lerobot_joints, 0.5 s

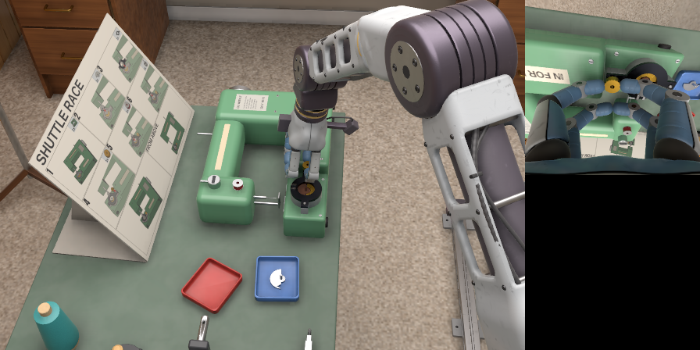R joints 61 44 90 12 43 -167, 622 -540 91, 15 1 -99, -14 99 -1, 18, tips 18 -17 130, 18 17 130, -18 8 131, -18 -8 131. Torso joints 410. Base. Camera 550 275 999, 11 -65 -75, -99 -12 -4
{"j1.pos": 60.9, "j2.pos": 43.5, "j3.pos": 90.0, "j4.pos": 11.7, "j5.pos": 43.3, "j6.pos": -167.4, "grip.pos": 14, "thumb_x.pos": 18.4, "thumb_y.pos": -16.8, "thumb_z.pos": 130.2, "index_x.pos": 18.4, "index_y.pos": 17.2, "index_z.pos": 130.5, "middle_x.pos": -18.4, "middle_y.pos": 7.6, "middle_z.pos": 130.6, "ring_x.pos": -18.4, "ring_y.pos": -7.7, "ring_z.pos": 130.8, "t1.pos": 410.0, "forward.pos": 0.0, "left.pos": 0.0, "turn_left.pos": 0.0}

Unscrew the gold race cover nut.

{"j1.pos": 60.3, "j2.pos": 42.6, "j3.pos": 91.9, "j4.pos": 7.6, "j5.pos": 38.0, "j6.pos": -130.5, "grip.pos": 21, "thumb_x.pos": 18.4, "thumb_y.pos": -20.2, "thumb_z.pos": 130.4, "index_x.pos": 18.4, "index_y.pos": 21.7, "index_z.pos": 130.6, "middle_x.pos": -18.4, "middle_y.pos": 19.3, "middle_z.pos": 130.7, "ring_x.pos": -18.4, "ring_y.pos": -20.2, "ring_z.pos": 130.8, "t1.pos": 410.1, "forward.pos": 0.0, "left.pos": 0.0, "turn_left.pos": 0.0}
